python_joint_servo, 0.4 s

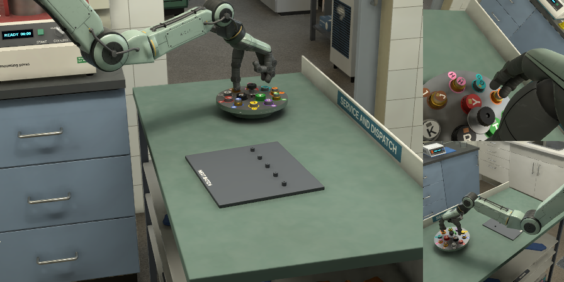R joints -16 28 75 2 -65 -3, 743 213 980, 3 1 -100, 95 32 3, 88, tips 20 2 149, 31 111 150, 8 108 150, -13 48 80. Torso joints 788. Base. Camera 75 -1654 1640, 25 88 -39, 96 -29 -3
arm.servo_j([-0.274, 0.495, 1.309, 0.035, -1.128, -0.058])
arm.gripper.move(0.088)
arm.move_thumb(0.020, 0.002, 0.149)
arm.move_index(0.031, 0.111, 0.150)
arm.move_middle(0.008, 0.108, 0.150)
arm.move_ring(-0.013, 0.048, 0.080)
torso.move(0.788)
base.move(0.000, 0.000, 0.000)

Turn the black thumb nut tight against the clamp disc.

arm.servo_j([-0.231, 0.511, 1.274, 0.198, -1.130, -0.299])
arm.gripper.move(0.057)
arm.move_thumb(0.020, 0.018, 0.149)
arm.move_index(0.031, 0.094, 0.150)
arm.move_middle(0.008, 0.090, 0.150)
arm.move_ring(-0.013, 0.048, 0.079)
